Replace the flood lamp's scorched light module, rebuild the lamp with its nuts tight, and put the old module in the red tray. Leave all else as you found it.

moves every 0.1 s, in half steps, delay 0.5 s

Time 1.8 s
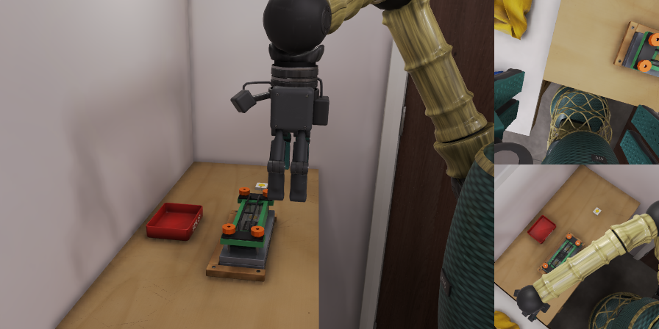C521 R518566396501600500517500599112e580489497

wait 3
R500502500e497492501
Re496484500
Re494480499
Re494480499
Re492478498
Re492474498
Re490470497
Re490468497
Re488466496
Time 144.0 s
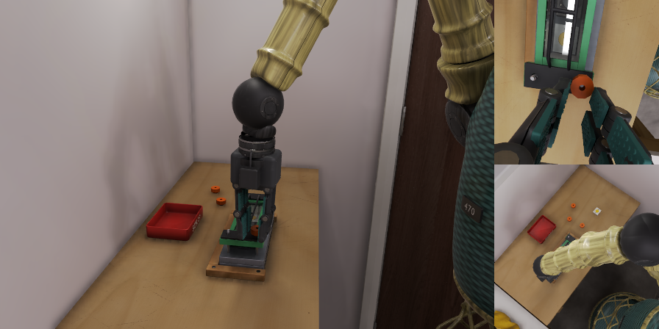C521 R508600426500600500600500491025e568443461

R509500516501384498500e460540617
R507500517501390498500e462546609
R502500513500420500500e474536579
R502500505500466500510
R500500491501534498507
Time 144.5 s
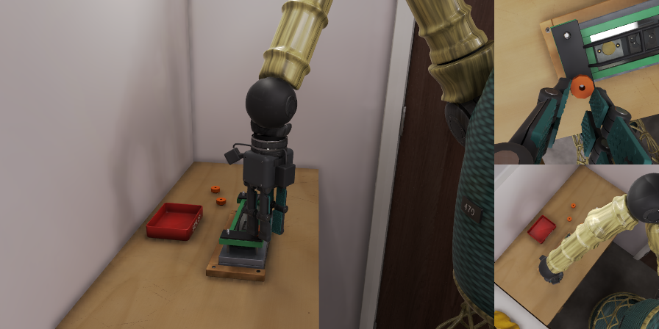C521 R513600429499600500551501586025e561448488

R499500481499590497500e525464420
R493498478498616499500e533458400
R490498481500620500500e535464396
R487500486500620500500e533470395
R483500489498618499500
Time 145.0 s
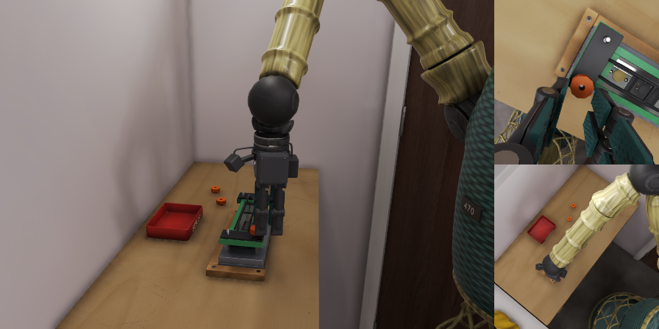C521 R514600432500600499499501600036e556455504

R481498492498618499500
R480498496500620500500e530490407
R481500501500618500500
R481500506500610500500
R486500504500578500500
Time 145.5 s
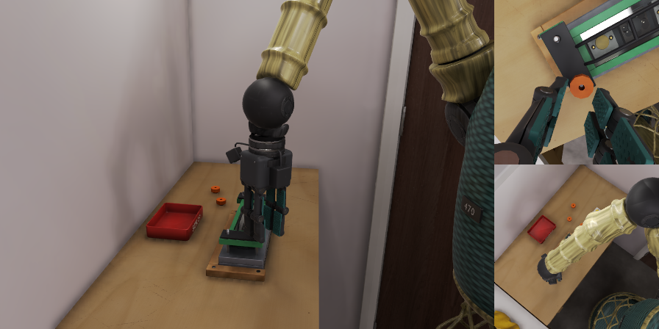C521 R510600427500600500592500539033e565445474

R495500502500532500490
R507500499499466502500e492498532
R515500497499410502500
R522500496500384500500e473502588
R522500501502378501500e470508598
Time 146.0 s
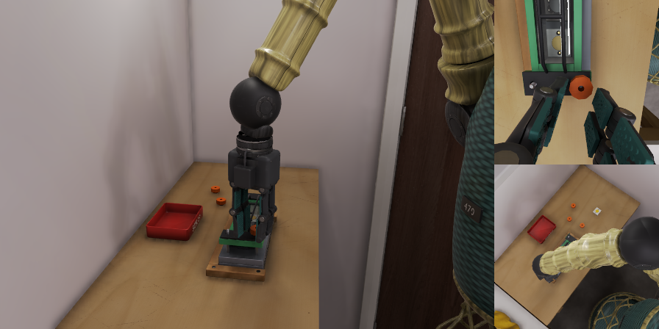C521 R505599427500600500583500444033e571444451

R522500505500378500496
R520500509501378498500
R517498511501380498500e463526607
R515498515501382498500e461534615
R509498516501382498500e460542617
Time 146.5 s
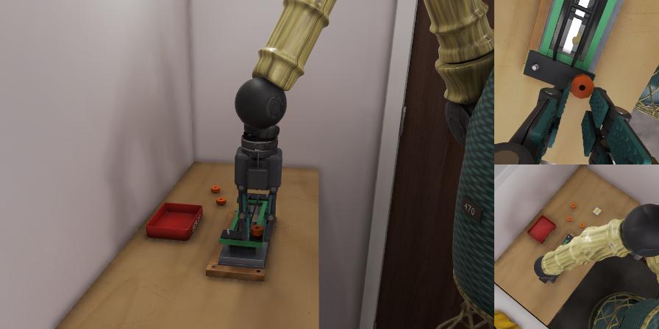C521 R509600427499600500599501513025e567444467

R506498519500388500500e465546608
R502498513500422500500e475536575
R502498505502460501500e487520536
R502498501502486501500
hold
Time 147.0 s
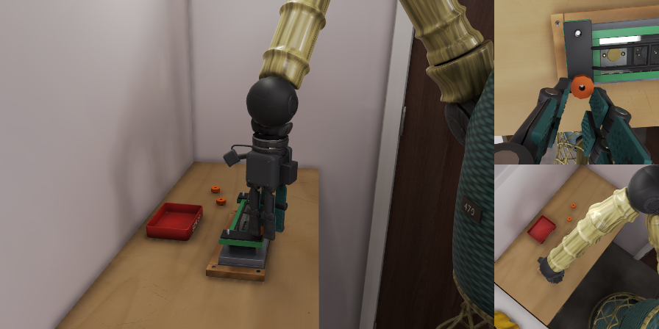C521 R513600430500600500531501595025e559451495

hold
R501500489500548500510
R499500481498598499507
R495500479501620498500e533456393
R490498481501620498500e533464395
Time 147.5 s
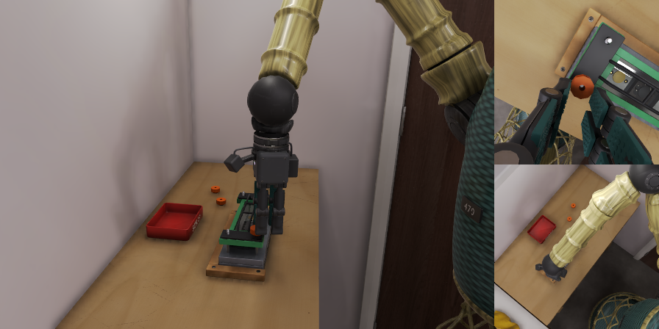C521 R514600432500600499493501600025e555456506

R484500487498618499500e532470397
R483500489498620499500e533476400
R482498491500618500500e530484405
R480498496500618500500e529490409
R480500503500618500500e528494410
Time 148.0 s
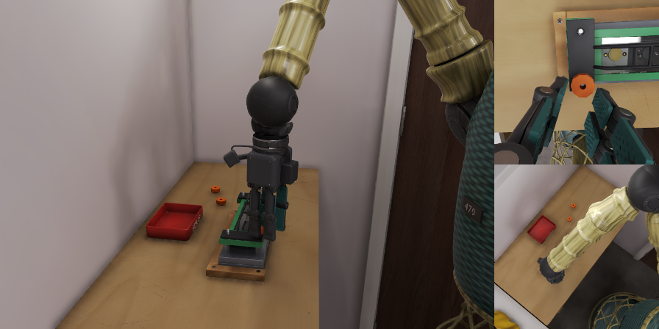C521 R513600428500600500558500582032e560449490

R481500506500612500500e526498418
R486500504500578500500e517500443
R495500502500530500490
R507500499500464500500
R516500495499410502500
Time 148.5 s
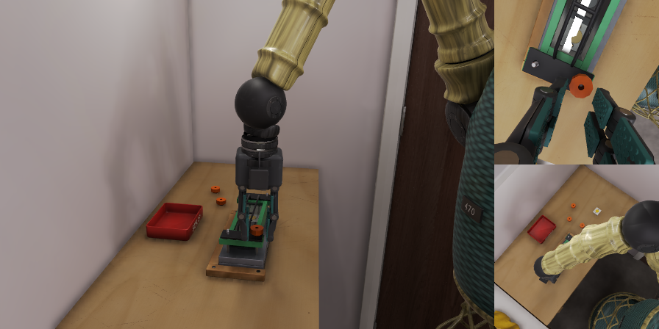C521 R508599427500600500599500484032e567444464

R522500496499384502500e476502587
R523500499500380500500e470508598
R522500505501380498500e468512601
R520500509500380500500e467518605
R518500512500380500500e463526612
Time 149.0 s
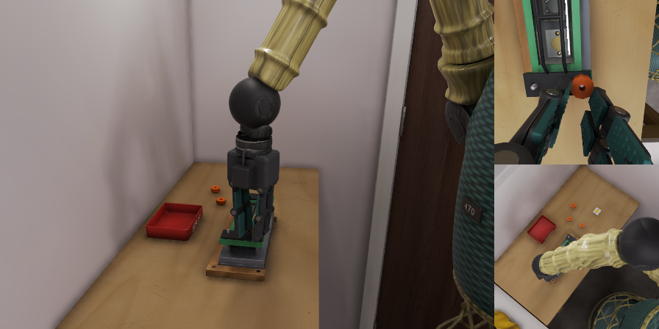C521 R506599427500600500592500460024e570444454

R515500515501380498500e461534615
R511498517501380498500e460542617
R507498517501390498500e464546610
R502498513500422500500e475538577
R502498505500466500508e488518535
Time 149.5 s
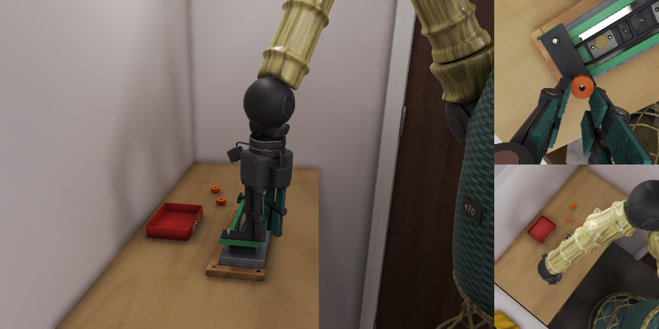C521 R512600428499600500577501564024e564445477

R499500493501534498500
R498500483499592497500e525464420
R494500477498618499500e533458395
R491498479500618500500e536462395
R485498485500620500500e533470395
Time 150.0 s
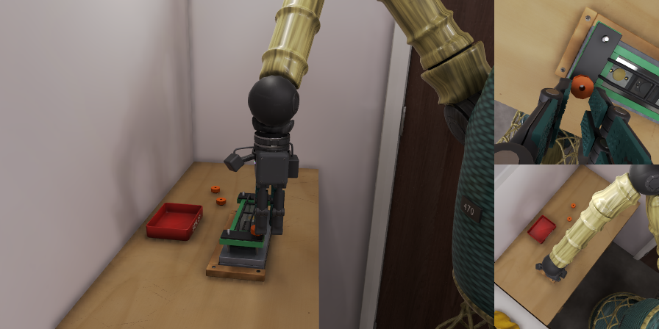C521 R514600432499600499496501600024e556455504

R483500489498620499500
R481500492498618499500
R479500498500618500500e530488407
R480500503500618500500e526494414
R481500506498612499500e525498420
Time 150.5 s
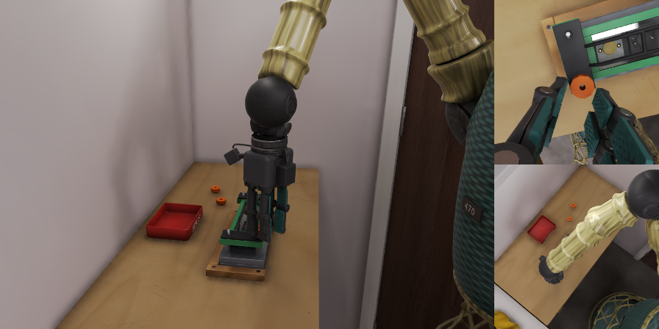C521 R512599428500600500574500567032e561447485

R486498504500576500500e519500444
R495498502500532500491e509500475
R508500498500466500500
R516500495500410500500e481500565
R520500497501384503500e473502588
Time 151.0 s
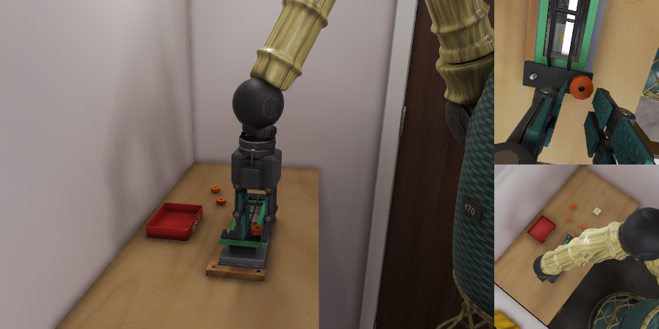C521 R506600427500600499589499454032e570444455

R521500500500380500500e472506594
R521500502500382500500e469512597
R520500506500382500497e468518601
R517500511500382500500e466526606
R515500515500382500500e465534613
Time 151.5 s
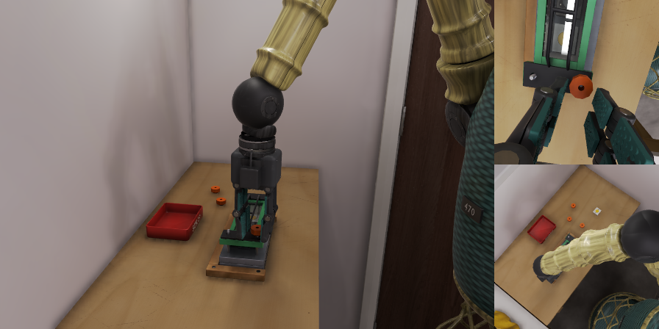C521 R508599427500600500598500481032e569443458

R511498517501380498496e460542617
R507498517501388498508e461548611
R505498512501422498500e474538579
R503498504500466500510e489518533
R502500492500534500508
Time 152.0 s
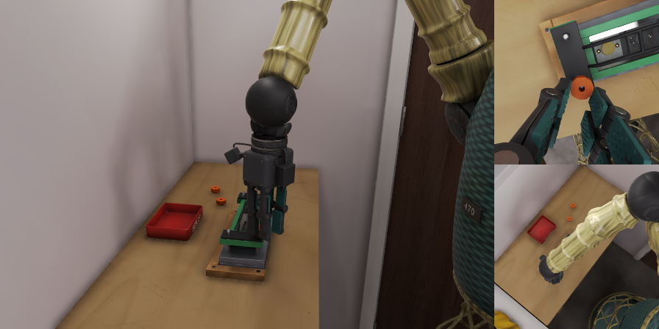C521 R513599429499600500561501579024e562447483

R498500483501590498500e526462418
R493500478501616498500e532460399
R490498481498620499500e533464395
R486500488498618499500e532468397
R483500489500618500500e532476399
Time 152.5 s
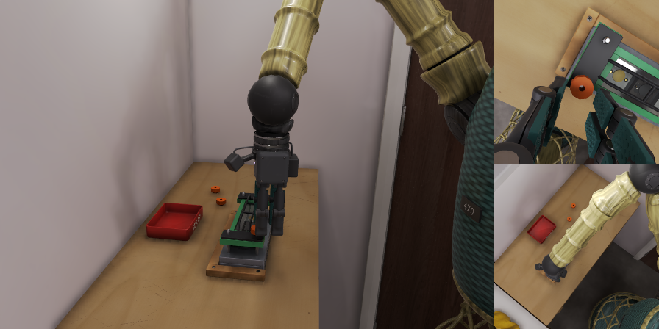C521 R514599432500600499499501600034e555456505

R481500492500620500500e531484403
R480498496500618500500e530488410
R480500503498618499500
R481500506498610499500
R486500504500578500500
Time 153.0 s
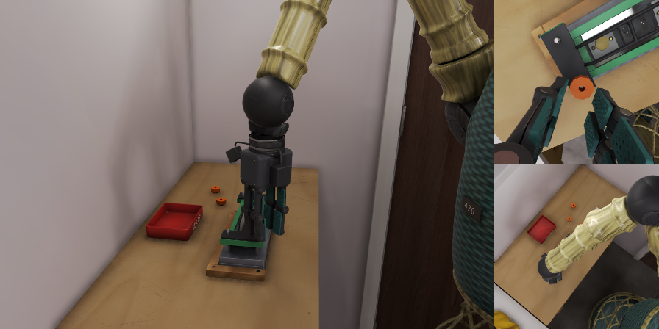C521 R511599428500600499587500549032e563446480

R496500500500532500491
R508500498500464500500e492498528
R515500497501408503500e481498569
R522500498502384501500e475502589
R522500501500378500497e471508596
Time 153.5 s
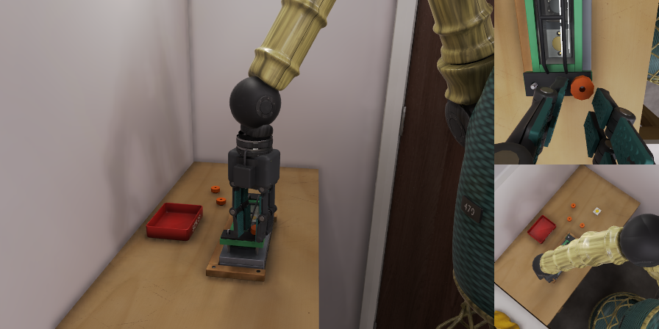C521 R506599427500600499585499448032e570444456

R520500504501378498500e468512601
R520500509501378498500e466520606
R517498511501380498500e464526610
R515498515500380500500e464534614
R508500518500382500500e462542613
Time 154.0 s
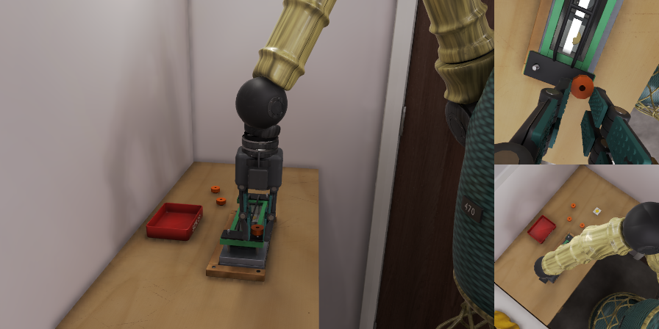C521 R509599427499600500599501513024e567444468

R506500519500390500500e465546604
R502500513500422500500e476536571
R502500505500458500500e487520536
hold
R501500498502498501500
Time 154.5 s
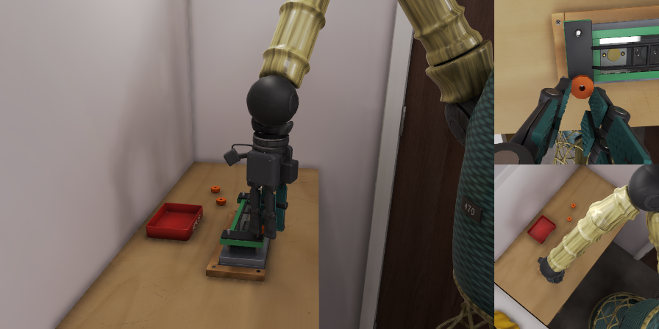C521 R513599430500600500541501591024e560449491

hold
R500500500500500500500
hold
hold
R501498498
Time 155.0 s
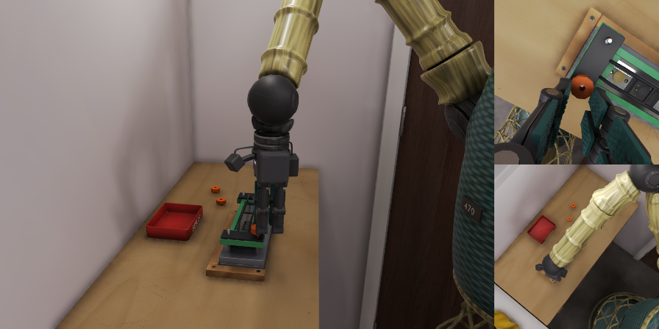C521 R514599432500600499492501600024e555456507

hold
R501498498
R502498496
hold
hold
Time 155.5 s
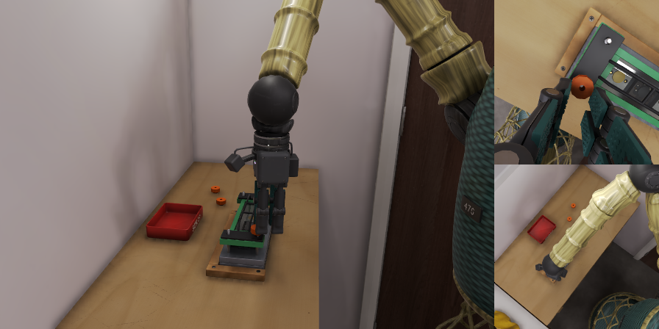C521 R514599432500600499492501600024e555456507

R501498498
R501494498
R501492498
R500492500
R500492500
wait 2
